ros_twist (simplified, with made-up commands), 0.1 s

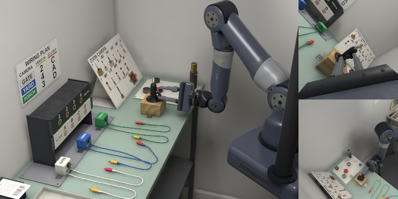R 534 159 86, 83 56 0, 20 -29 94, 30. Camera -671 1115 912, 70 -52 -49, -60 -80 0

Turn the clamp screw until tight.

twist: {linear: {x: 0.000, y: 0.000, z: 0.000}, angular: {x: 1.34, y: 0.89, z: 0.00}}
gripper: {position: 0.024}
